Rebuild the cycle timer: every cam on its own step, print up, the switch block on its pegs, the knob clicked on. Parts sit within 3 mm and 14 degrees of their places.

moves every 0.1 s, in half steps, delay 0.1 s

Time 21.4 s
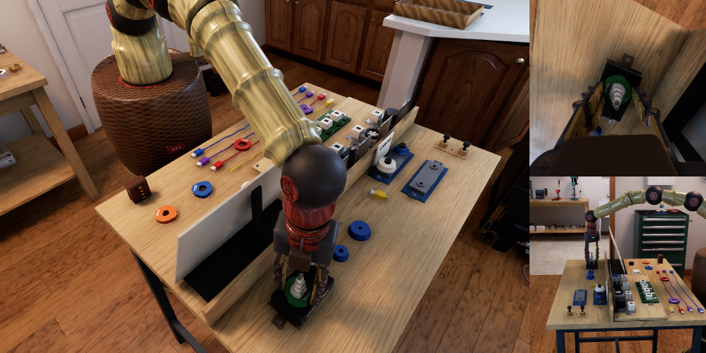C543 R515637325500600499404500529052e461533409

hold
hold
hold
hold
hold
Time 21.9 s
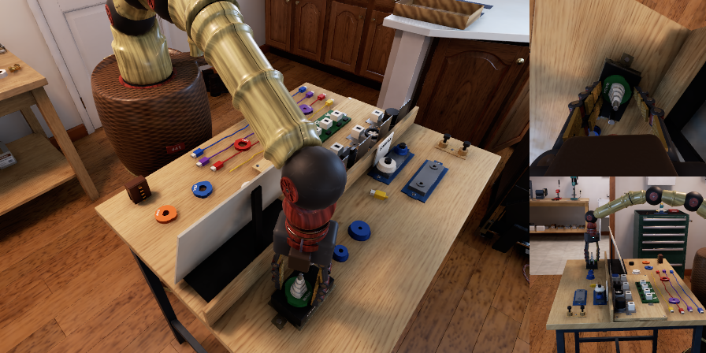C543 R515638325500600500404500529066e461533409

hold
hold
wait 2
R497474501
R497448501
R497416501
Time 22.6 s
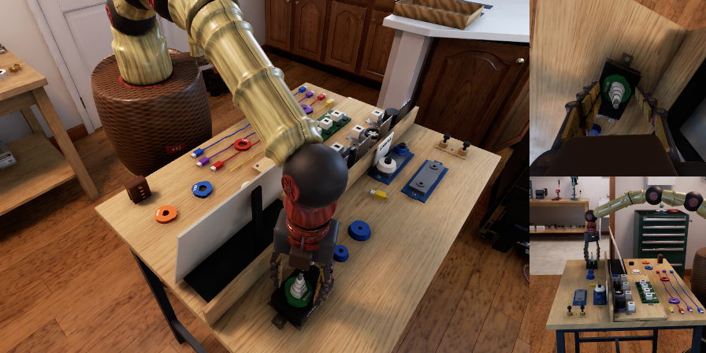C543 R515633325500600500404500529066e460531410

R496398504500498500506
R496380504500488500500
R495378511500478500500
R492382521500472500500
R489384530502470501500
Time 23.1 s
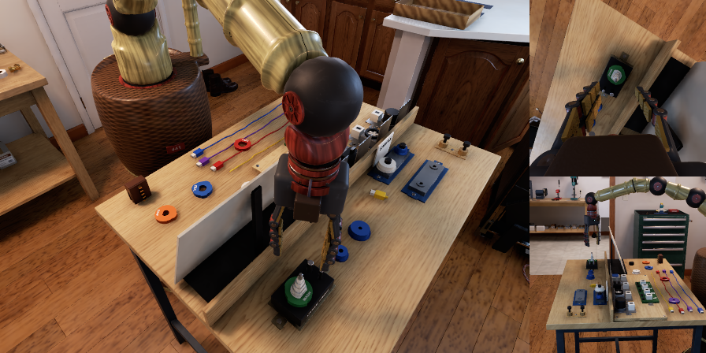C543 R514604327500600499401500515067e457515415

R484388546502468501500
R480398562503468499500
R475412579501470498500
R472428591500470500500
R468448603502470501500
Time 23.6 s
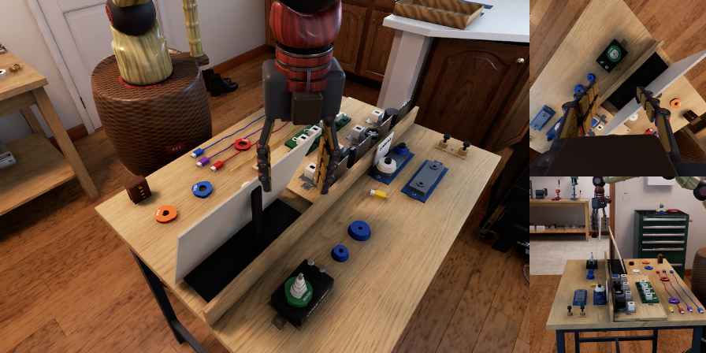C543 R510581342501600499401500489072e452496427

R469466610502468501500
R467484613502468501500
R466498615504470502500
R466512615504470502500
R465522612502470501500
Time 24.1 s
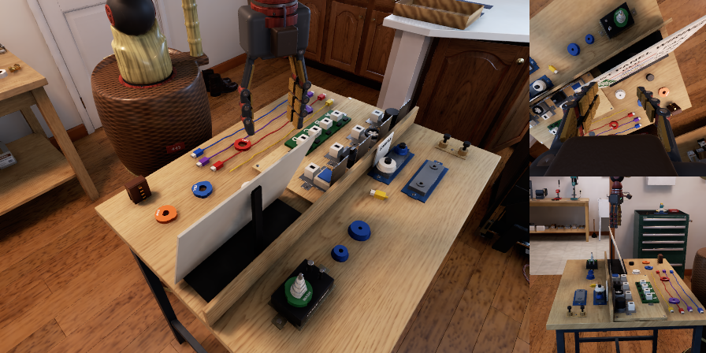C543 R501576375500600499409500459072e439474454

R466530611502470501500
R467538609502470501500
R469546605502468501500
R469550601503468499500
R470556599503470499500
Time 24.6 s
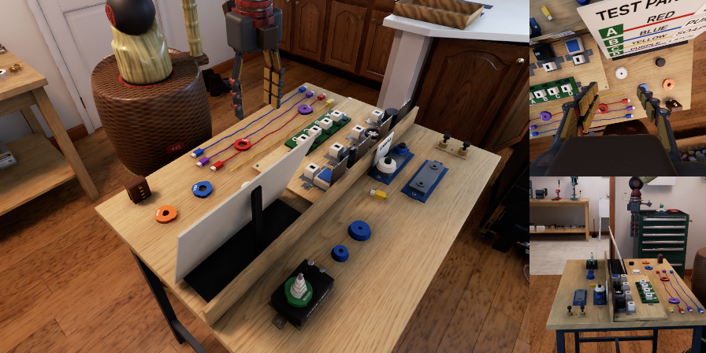C543 R494588404500600499425499434072e430467471

R469562596502470501500
R472568591502470501500
R474572588503470499500
R475578584503470499500
R475582579502468501500
